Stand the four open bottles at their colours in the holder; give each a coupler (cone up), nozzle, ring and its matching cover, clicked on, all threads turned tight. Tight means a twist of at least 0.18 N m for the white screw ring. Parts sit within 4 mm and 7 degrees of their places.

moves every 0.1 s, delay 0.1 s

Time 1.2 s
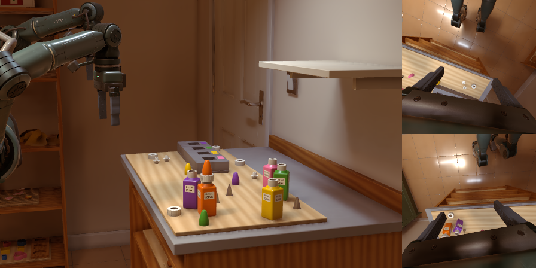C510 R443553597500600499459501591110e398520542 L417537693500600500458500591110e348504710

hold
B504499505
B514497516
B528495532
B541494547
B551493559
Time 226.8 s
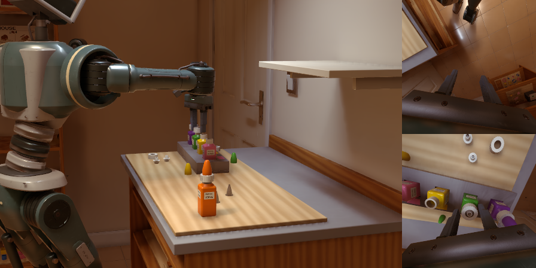C510 R503584734500600500447500585043e503532659 L387566774500600500409500540052e316533778

R499500500500557501500
R500500500500555501500
R500500501500556500500
R500500500500557500500
R500500500500557500500
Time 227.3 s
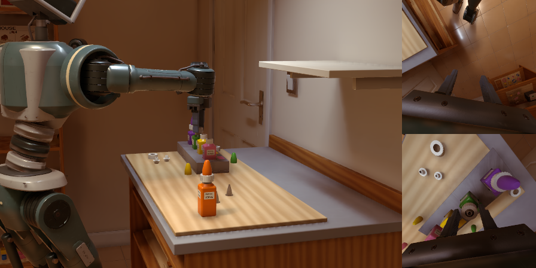C510 R503584734500600500546500589043e503533659 L387566774500600500409500540052e316533778

R500500500500556501500
R500500500500556501500e500499501
R500500500500556500500
R500500500500556500500
R500501500500557501500
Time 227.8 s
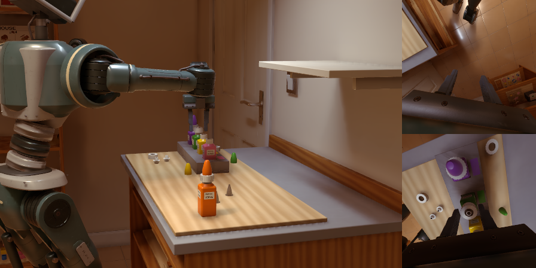C510 R503584734500600500600500507043e503533659 L387566774500600500409500540052e316533778

R500500500500556501500
R500499500500556500500
R500500500499556500500
R500500500499556501500e500498501
R500500500500556501500
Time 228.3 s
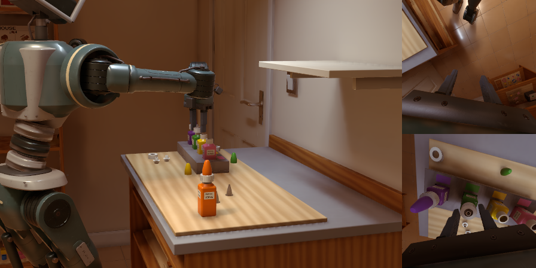C510 R503584734500600500557500418043e503535659 L387566774500600500409500540052e316533778

R501499500500557500500
R500500500500557500500
R500501500500556500500
R500500500500556501500
R500500500500556501500
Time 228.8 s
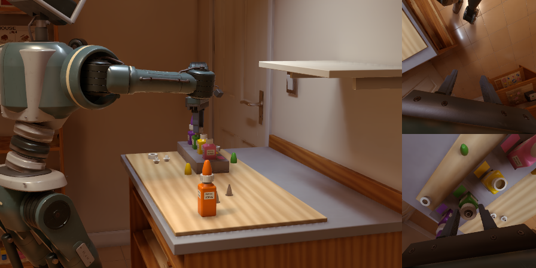C510 R503584734501600500459501409043e503535659 L387566774500600500409500540052e316534778

R500500500500556501500
R500500500500553500485
R500500500499532500500
R499500500499507500500
R500500500500477500500
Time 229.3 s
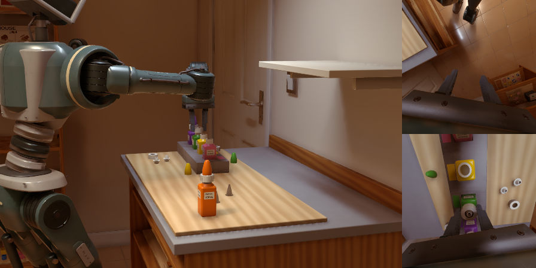C510 R503584734501600500406500466034e503536659 L387566774500600500409500540052e316534778

R500500500500455500500
R500500500500446500493
R499500500500444500500
R499500499500443500504
R499500499500443500500
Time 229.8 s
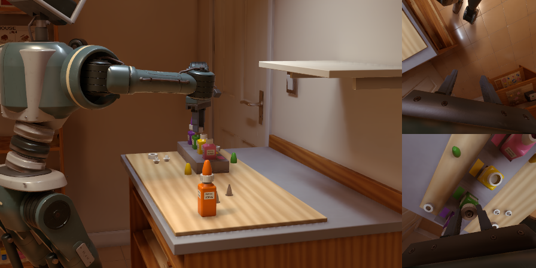C510 R503584734501600500463500407033e503535659 L387566774500600500409500540052e316534778

R500500499500444500500
R500500500500444500500
R500500500500444500500
R500500500500444499500
R500500500500444499500
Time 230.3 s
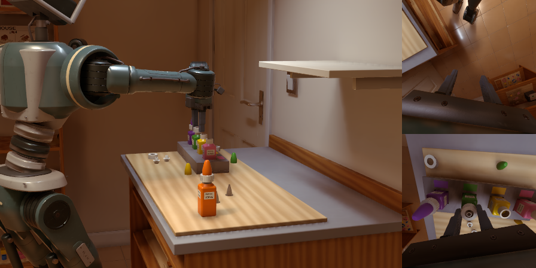C510 R503583734500600500560500420033e503534659 L387566774500600500409500540052e316534778

R500500500500443500500
R500501500500444500500
R500500499500443500500
R499500499500444500500
R500500499500444500500
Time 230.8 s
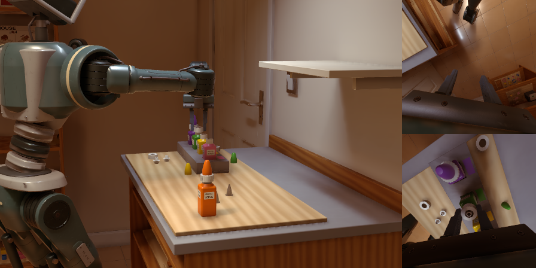C510 R503583734500600500599500510033e503534659 L387566774500600500409500540052e316534778

R500500499500444500500
R500500500500445500500
R499500500500444500500
R499501500500444500500
R500500499500443500500
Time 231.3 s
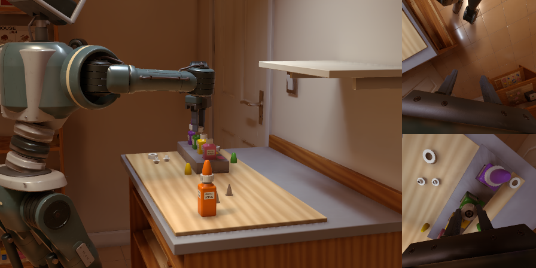C510 R503583734500600500543500590033e503533659 L387566774500600500409500540052e316534778

R500500499499444500500
R500500499499444500500
R500500500499445500500
R500500500500444500500
R500500500500444499500
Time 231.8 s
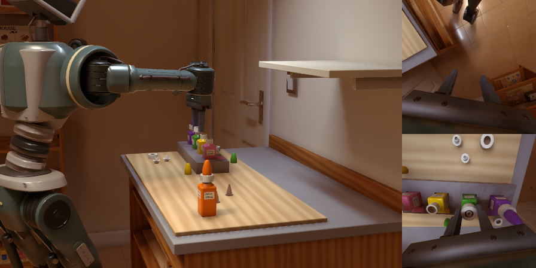C510 R503583734500600500445500583033e503533659 L387566774500600500409500540052e316534778

R500500500500444499500
R500500500500447500500
R500500500500467500500
R500500500500488500500
R500500500500498500500
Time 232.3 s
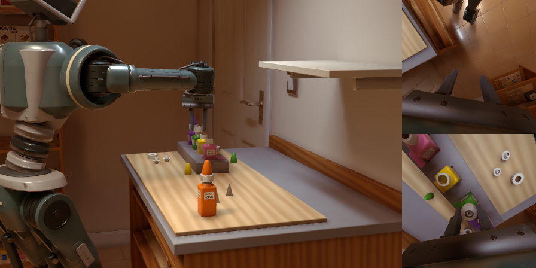C510 R503583734500600500402500518033e503532659 L387566774500600500409500540052e316534778

hold
R500500500500504500510
R500500500500523500500
R500500500500543501500e500498501
R499500500500554501500
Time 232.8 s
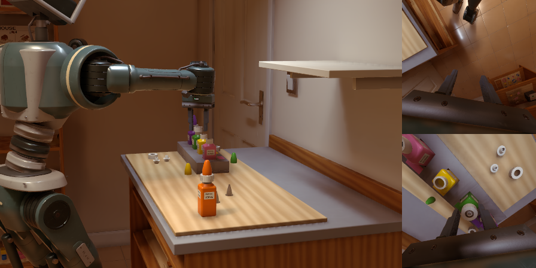C510 R503583734500600500408500539043e503532659 L387566774500600500409500540052e316534778

R500500500500556500500
R500501500500556500500
R500500500500556501500
R500500500500557501500
R500500500500557500500
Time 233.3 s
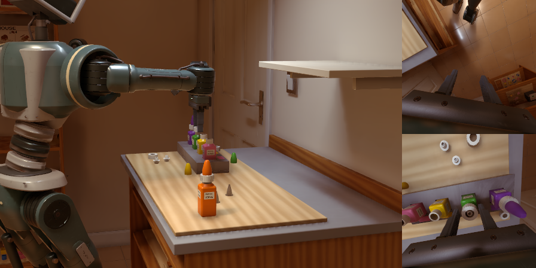C510 R503583734499600500485500599043e503532659 L387566774500600500409500540052e316533778

R500500500500556500500
R500499500500556500500
R500500500500557501500
R500500500500556501500e500499501
R500500500500556501500
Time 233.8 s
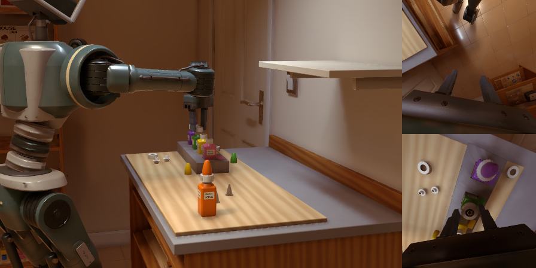C510 R503583734499600500577500563043e503533659 L387566774500600500409500540052e316533778

R500500500500557500500
R500501500499556500500
R500500500500557500500
R500500500500556501500
R500500500500556501500
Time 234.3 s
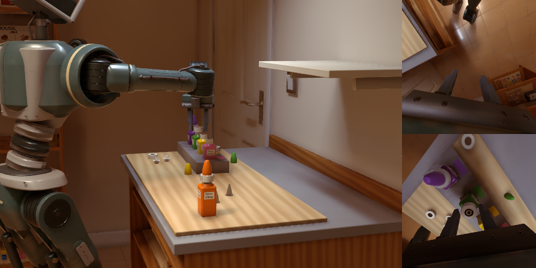C510 R503583734500600501594500466043e503534659 L387566774500600500409500540052e316533778

R500500500500557500500
R500500500500556500500e501498499
R501500500500556501500
R501499500499556501500
R500499500499556500500 L500499500
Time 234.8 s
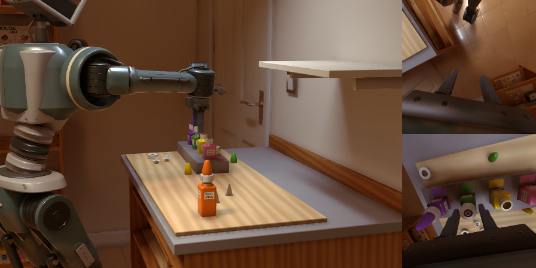C510 R503583734500600501518501402043e503534659 L387566774500600500408500540052e316534778

R499500500500556500500
R499500500500556500500
R500500500500556501500
R500501500500556501500
R500501500500552501485
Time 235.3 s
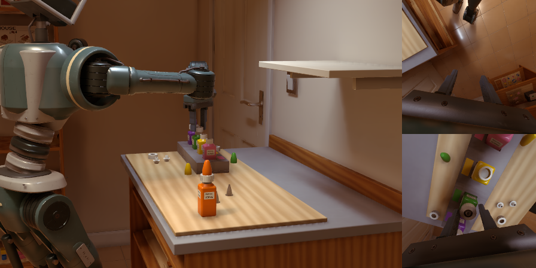C510 R503583734500600500426500433043e503535659 L387566774500600500409500540052e316534778

R500500500500532500500
R500499500500506500500
R500499500500477500500
R500499500500456500500
R500499500500446499493
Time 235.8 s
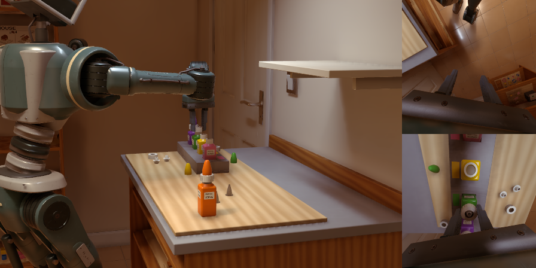C510 R503583734500600500416500445033e503536659 L387566774500600500409500540052e316534778

R500499500500444499504
R500500500500444500500
R500500500500444500500
R499500500500444500500
R499500500500443500500
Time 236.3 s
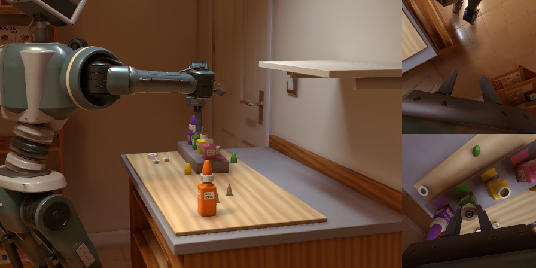C510 R503583734501600500502500400033e503535659 L387566774500600500409500540052e316534778

R499500500500443500500
R499500500500445500500
R499500499500444500500
R499500499500444501500
R499500499500443501500
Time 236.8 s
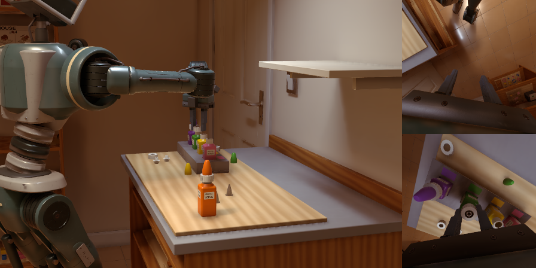C510 R503583734501600500587499450033e503534659 L387566774500600500409500540052e316534778

R499500500500443501500e500497499
R499500500500444500500
R499500500500444500500
R499500500500444500500
R500500499500444501500
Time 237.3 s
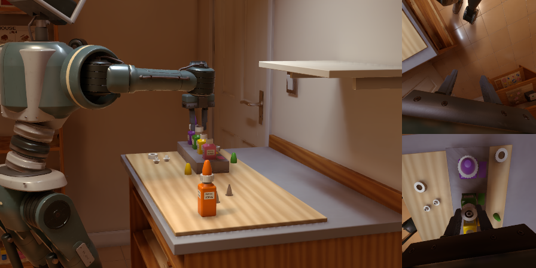C510 R503583734501600500587499549033e503533659 L387566774500600500409500540052e316533778

R500500499499444501500
R500500499499444500500
R499500499499444500500
R500500499499444500500
R500500499499444500500
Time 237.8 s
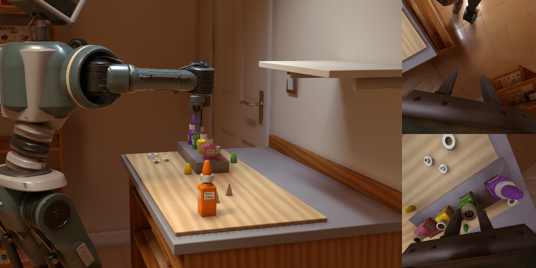C510 R503583734500600500503500600033e503532659 L387566774500600500409500540052e316534778

R500500499499444500500
R500500499499443500500
R500499500500444500500
R500500500500444499500
R500499500500448499500
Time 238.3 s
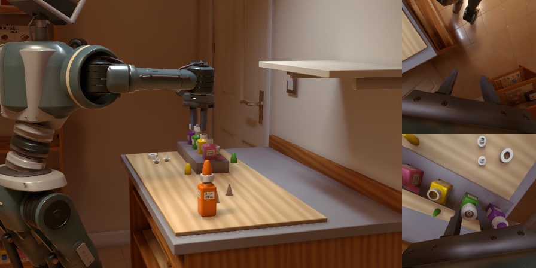C510 R503583734500600500416500554033e503532659 L387566774500600500409500540052e316533778

R500494500500468500500
R500489500500488500500
R500487500
R500488500
R500493501
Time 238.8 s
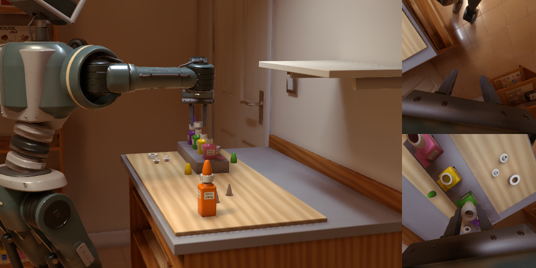C510 R503578733500600500402501517033e503530659 L387566774500600500409500540052e316533778

hold
R500500500
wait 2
R495497492500501500500
R490496483500502500500
R484503472500504500500
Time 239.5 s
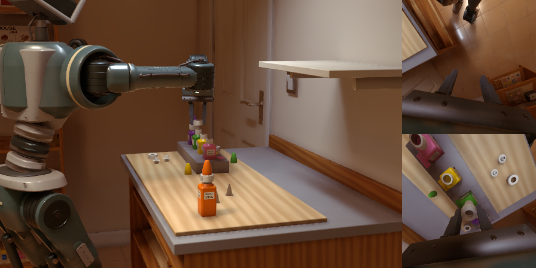C510 R502577733500600499402501518033e504529658 L387566774500600500409500540052e316533778

R479515464500506501500
R477525463500506501500
R478531465500505501500e505511470
R479533466500505501500e503510473
R480533467500505501500
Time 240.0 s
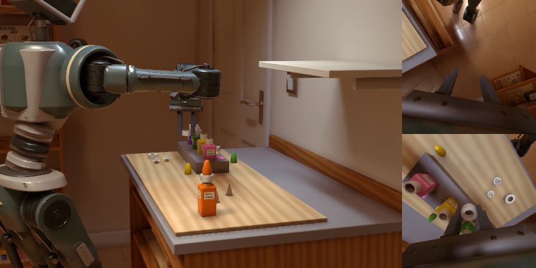C510 R491586715501600500404501527033e507533643 L387566774500600500409500540052e316533778

R480534468500505500500
R482534471499504500500
R487529479499503500500
R493522488
R497513495
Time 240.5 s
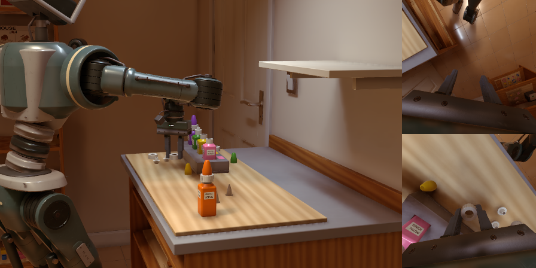C510 R482603700500600500406501534033e507540631 L387566774500600500409500540052e316534778

hold
R500500500
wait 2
R500501500
R500503500
R500504500
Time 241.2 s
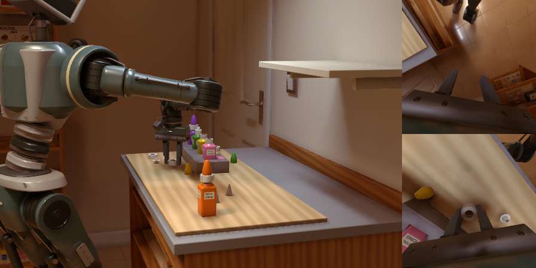C510 R481606699500600499406501535033e507541630 L387566774500600500409500540052e316534778

R500504500
R500504500
R500505500
hold
hold
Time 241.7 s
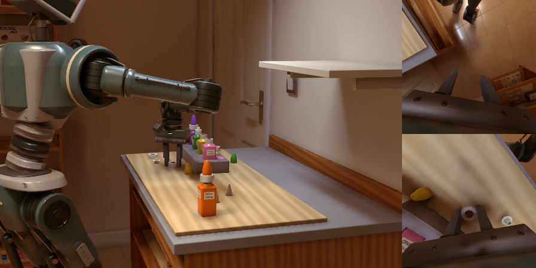C510 R481609699500600499406501535033e507542630 L387566774500600500409500540052e316534778

R500500500
hold
hold
R500500500500500500515
hold
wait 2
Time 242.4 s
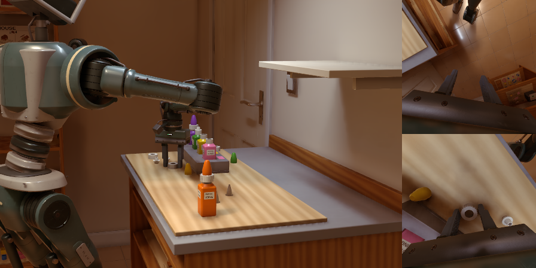C510 R481609699500600499406501535046e507542630 L387566774500600500409500540052e316534778

hold
hold
R501487498500501500488
R504473493500503500500
R512468479500509500500
R520472465500515500500
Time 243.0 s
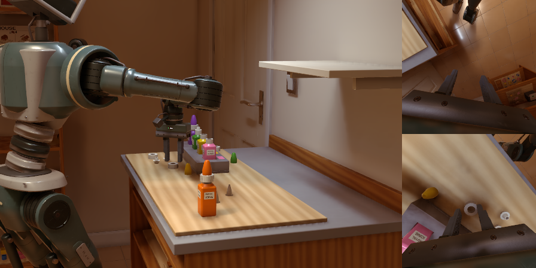C510 R482602697500600500407501538036e507540628 L387566774500600500409500540052e316534778

R525482457500519500500
R525492455500519500500
R525498455500519500500
R525499456499519500500
R526500455499519500500
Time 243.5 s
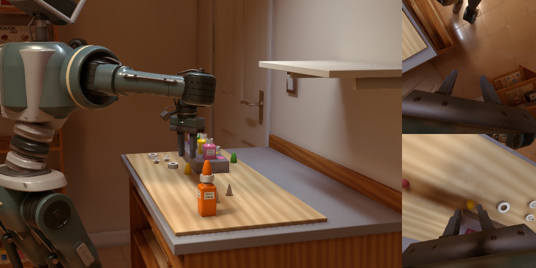C510 R495595674500600500426500567036e502533602 L387566774500600500409500540052e316534778

R526500455500519500500
R525499455500519500500
R525499455499519500500
R525500456499519500500
R526500456500519500500e475494473
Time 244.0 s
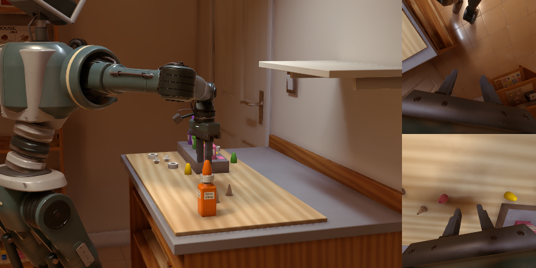C510 R508595650500600500453500588036e489528580 L387566774500600500409500540052e316534778

R526499455500519500500
R525499455499518500500
R524500455499518500500
R523502458500518499500
R517510469500513499500
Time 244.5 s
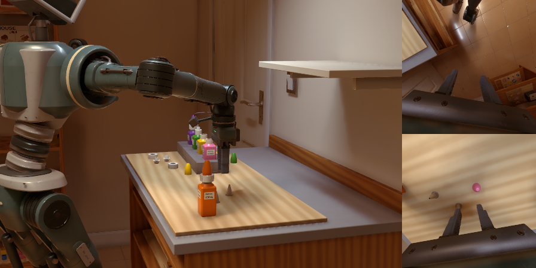C510 R520595626499600500486500599036e477524569 L387566774500600500409500540052e316533778

R510516482499507500500
R504513493499503500500
hold
hold
hold
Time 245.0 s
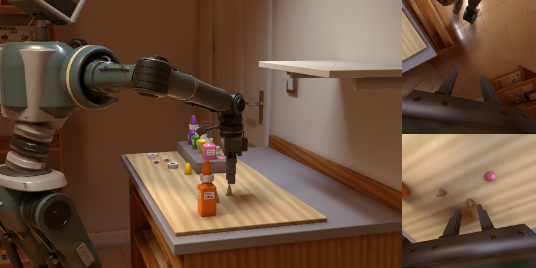C510 R524600619500600500496500600036e475523568 L387566774500600500409500540052e316533778

hold
hold
hold
R500500501
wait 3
R498511502
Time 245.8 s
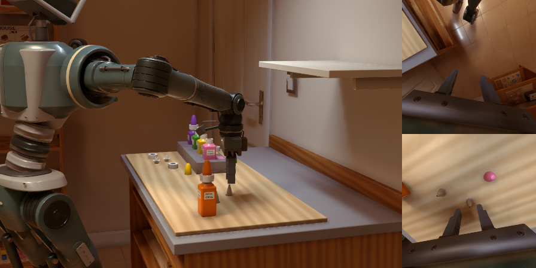C510 R524600619500600500496500600036e475523568 L387566774500600500409500540052e316533778

R497522503e505505503
R498523502
R500517501500500500476
R499510500
hold
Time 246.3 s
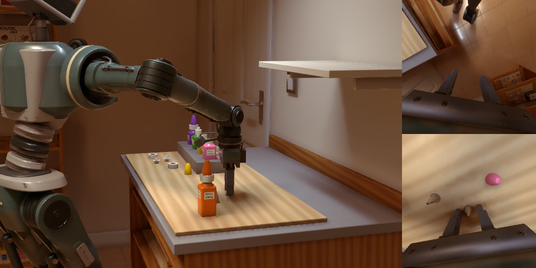C510 R523609620499600499496501600036e477525570 L387566774500600500409500540052e316534778

R500500500
hold
hold
hold
hold
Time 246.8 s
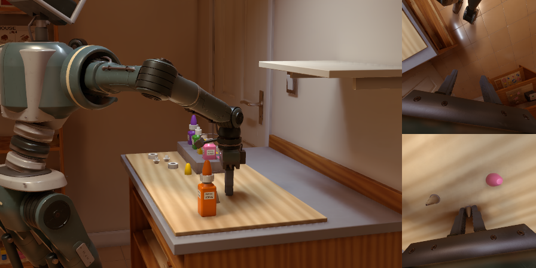C510 R523609620500600499496501600016e477525570 L387566774500600500409500540052e316534778

hold
R499489505500500500496
R498478513
R495475528
R491479542
R490482549
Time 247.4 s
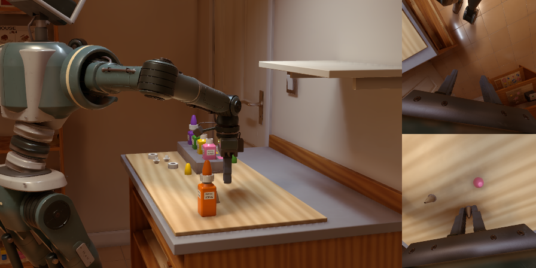C510 R522602626500600499497501600015e478525570 L387566774500600500409500540052e316534778

R490482550501500500500
R490482550
R490482549
R490482550
R490482550
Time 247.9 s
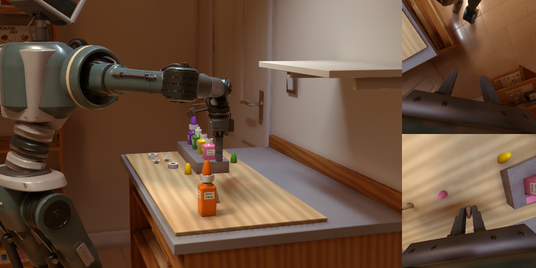C510 R517591655500600500496500600015e491528583 L387566774500600500409500540052e316534778

R490482549
R490482550e522500542
R490484550e520498546
R490486551e517497548
R490488552501500501500
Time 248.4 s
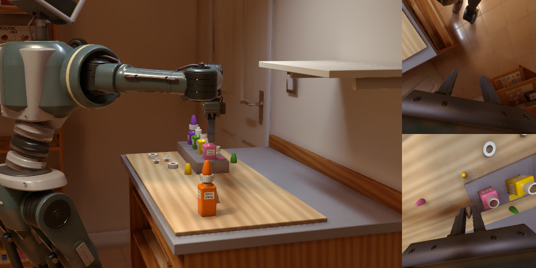C510 R512582681500600499496501600015e503530605 L387566774500600500409500540052e316533778

R490489552
R489492551
R489493551
R490494552
R490494552
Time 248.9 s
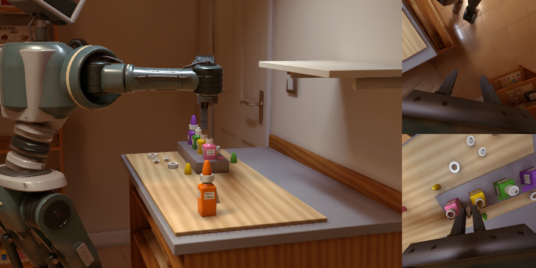C510 R507577709499600500496500600015e508529632 L387566774500600500409500540052e316534778

R490494551
R490496548
R493502536
R496509522
R499508509
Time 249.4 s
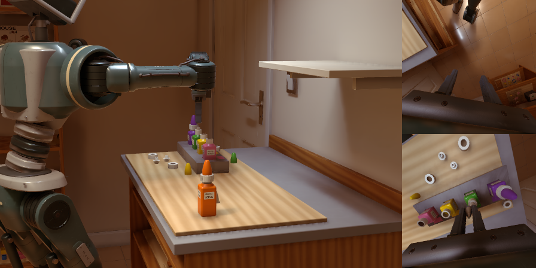C510 R503575732500600500496500600015e504528657 L387566774500600500409500540052e316534778

R500503503500500500500
R500500500
hold
hold
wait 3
R500502500
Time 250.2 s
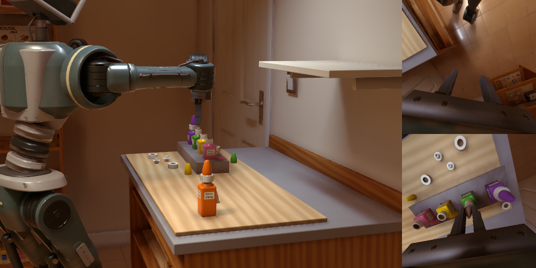C510 R502577734500600500496500600015e503529660 L387566774500600500409500540052e316534778

R500504500
R500506500
R500506500
R500506500
R500505500
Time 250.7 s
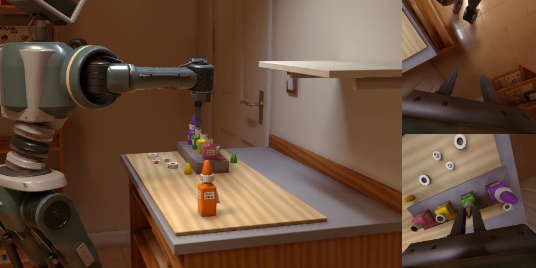C510 R502579734500600500496500600015e503530660 L387566774500600500409500540052e316534778

R500505500
R500505500
hold
R500501500
hold
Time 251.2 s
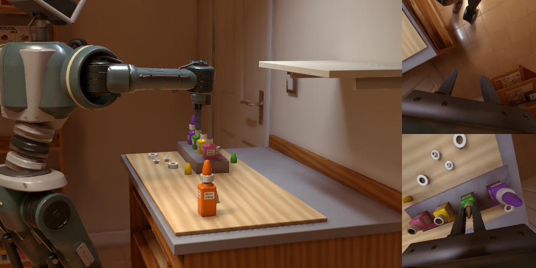C510 R502581734500600500496500600015e503531660 L387566774500600500409500540052e316534778

hold
R500500500500500500516
hold
hold
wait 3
R500488500
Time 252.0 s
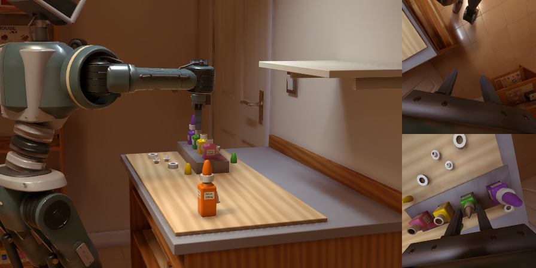C510 R502581734500600500496500600031e503531659 L387566774500600500409500540052e316534778

R500475499500500500519
R498463496500499500500
R494461490500497500500
R486474477500492500500
R479495465500489500500
